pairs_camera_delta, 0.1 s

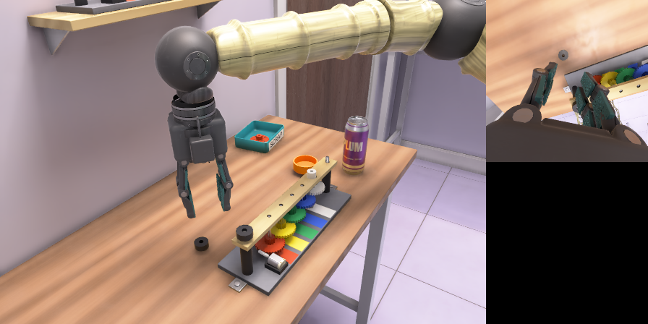R -62 60 620, 6 87 49, 97 -18 19, 46. Camera 488, -6 -86 -50

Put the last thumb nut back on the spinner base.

position x=-16 y=+26 z=+31 rotation rx=+0.3 ry=-5.4 rz=-2.8
